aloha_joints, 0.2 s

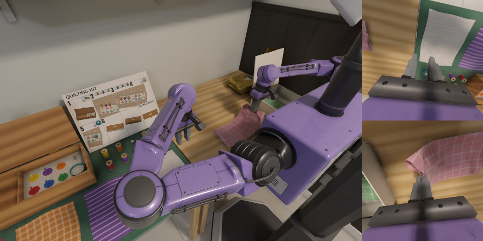R joints 90 66 86 132 -60 -100 95, 380 -192 100, 0 8 -100, -3 100 8, 2. L joints 152 83 40 137 -40 -113 89, 347 287 180, 0 0 -100, -1 100 0, 29. Torso joints 691. Base. Camera -65 541 717, 64 -38 -67, -53 -85 -2
[2.647, 1.442, 0.695, 2.393, -0.697, -1.978, 1.556, 0.30, 1.572, 1.155, 1.506, 2.296, -1.042, -1.748, 1.653, 0.03, 0.691, 0.000, 0.000, 0.000]

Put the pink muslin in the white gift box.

[2.647, 1.441, 0.695, 2.393, -0.697, -1.978, 1.556, 0.30, 1.624, 1.225, 1.525, 2.303, -0.954, -1.791, 1.618, 0.03, 0.691, 0.000, 0.000, 0.000]
